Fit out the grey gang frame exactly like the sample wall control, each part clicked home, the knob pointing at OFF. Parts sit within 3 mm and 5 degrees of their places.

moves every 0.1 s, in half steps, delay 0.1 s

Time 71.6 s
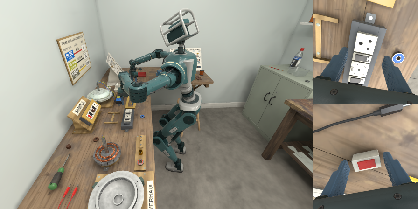C533 R439666611500600500567500426059e508593638 L448645471501600499600499506059e478584403

hold
hold
hold
hold
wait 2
R500480500 L499492483
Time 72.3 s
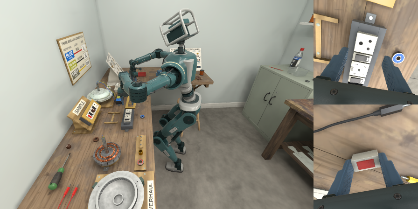C533 R439666611500600500567500426044e508593638 L448645471501600499600499506059e478584403

R499456498 L497484464
R502430493 L497474448
R506420482 L496472441
R513430456 L496474444
R519454428 L498480456
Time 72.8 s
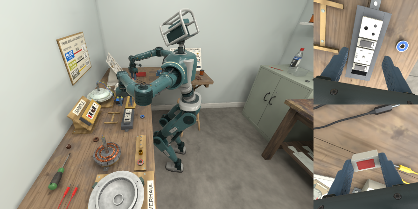C533 R440653610500600500567500425044e509587639 L448640461501600499600499506059e487585398

R524478409e483480485 L498488476
R525492403
R524496406
R524498414 L500500500
R518498429
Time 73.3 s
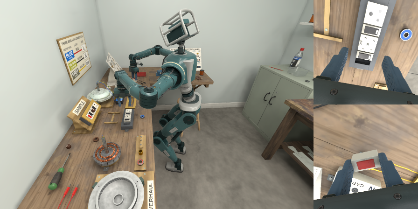C533 R446646587500600501567500426044e504583634 L447637455501600499600499506059e491586396

R514498447
R509500470
hold
hold
hold
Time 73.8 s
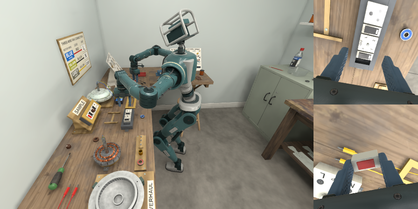C533 R449646576500600500567500425044e500583631 L447637455501600499600499506059e491586396

B499501500
B498504500
B495508500
B492513499
B489517499
B487521499
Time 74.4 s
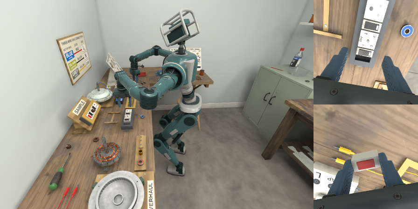C533 R450646572500600500567500425044e501583627 L448637452501600499600499506059e492586392

B485524500
B483528500
B481531499
B480533499
B478535499
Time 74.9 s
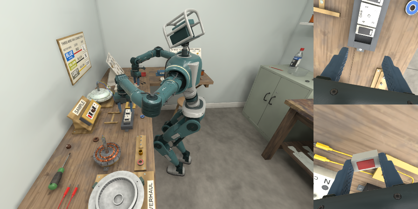C533 R455646557500600500566500425044e506583612 L452637437501600499600499506059e496586377

B477537499
B476538499
B476539499
B476539499
B477538499
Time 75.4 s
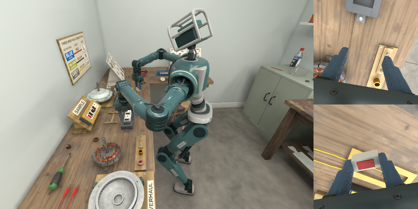C533 R461646535500600500566500425044e512583590 L458637415501600499600499506059e502586355

B477537499
B478536499
B479534499
B480532499
B482529499
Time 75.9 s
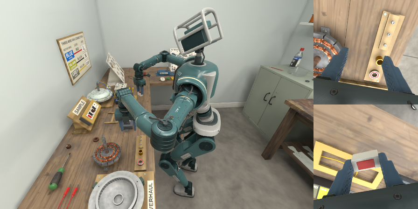C533 R467646513500600500566500425044e519583568 L464637393501600499600499505059e507586333

B484525500
B487522500
B489518500
B491514499
B494510500
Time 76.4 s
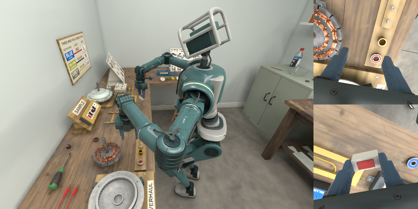C533 R471646499500600500566500425044e523583553 L468637378501600499600499505059e511586318

B497505500
B499503500
B501504500
B502509500
B503515500
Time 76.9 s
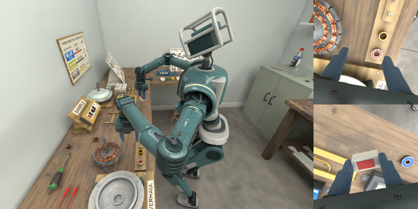C533 R472646495500600500566500425044e524583549 L468637375501600499600499505059e512586314

B504521499
B505525499
B506528500
B506532500
B507534500
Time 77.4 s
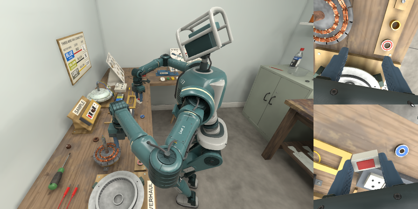C533 R467646487500600500566500424044e518583540 L464637366501600499600499505059e506586305

B507536500
B508537500
B508537499
B507537499
B507536500
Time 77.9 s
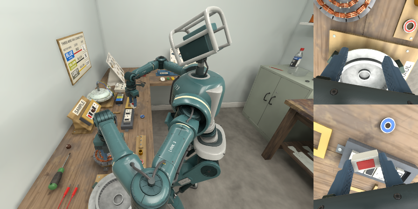C533 R457646468500600500566500424044e509583522 L453637348501600499600499505059e497586287

B507533500
B506530500
B505527499
B505523499
B504518500
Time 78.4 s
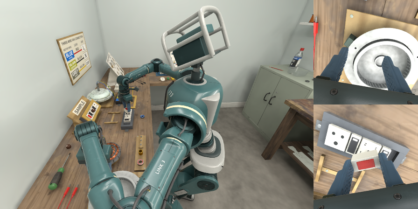C533 R449646453500600500565500424044e501583507 L445637332501600499600499505059e488586272

B503513500
B501507500
hold
hold
hold
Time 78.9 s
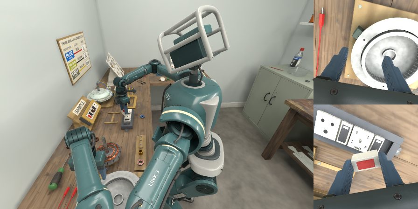C533 R446646447500600500565500424044e498583501 L442637327501600499600499505059e485586267

hold
R503506488500472500500
R507510477500444500500
R509514470500432500500
R508514468500430500500
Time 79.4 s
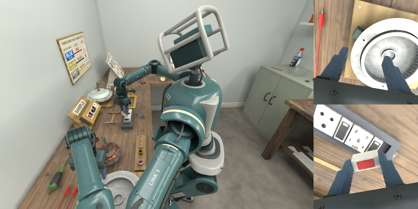C533 R447647445500600500579500439044e497584501 L442637327501600499600499505059e485586267

R507516471500430500500
R509516472500432500500
R507520477500442500500
R503520482500456500500
R501514492500476500500
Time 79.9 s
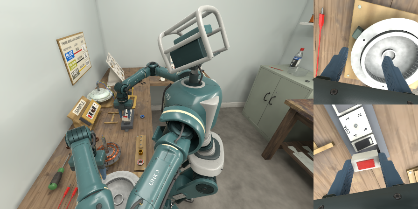C533 R449651437500600500600500495044e494586498 L442637327501600499600499505059e485586267

R500506497
R500500500500498500500
R500500500
hold
hold
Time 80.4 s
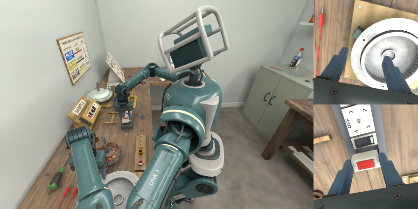C533 R449653436500600500600500507044e493587497 L442637327501600499600499505059e485586267

R504510502506500495500
R507518505512498490500
R505520503514498492500
R503518503509498495500
R500512500
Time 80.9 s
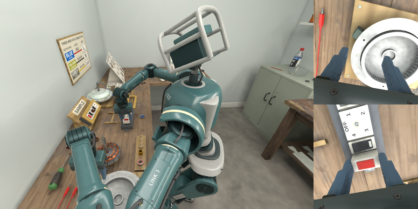C533 R450657437505600508600494508044e491588494 L442637327501600499600499505059e485586267

R499508498
R497504497
R497502497498500501500
R499502498493500503500
R499504498488500507500
